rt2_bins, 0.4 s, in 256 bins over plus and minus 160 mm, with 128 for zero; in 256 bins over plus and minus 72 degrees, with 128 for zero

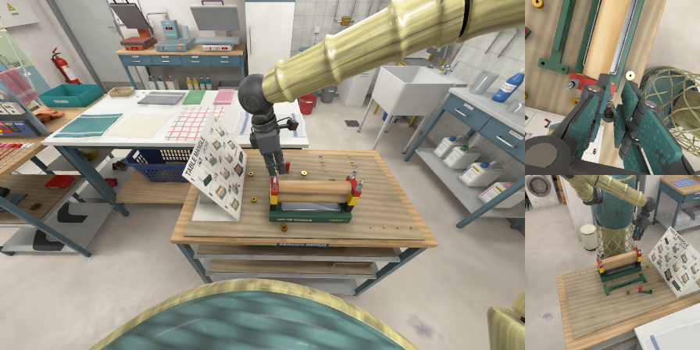R 562 46 286, 4 -24 -97, -99 -16 0, 15. Base. Camera 130 14 685, 69 12 -71, 18 -98 0

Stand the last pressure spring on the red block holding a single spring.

0 128 122 124 128 128 128 233 128 128 128
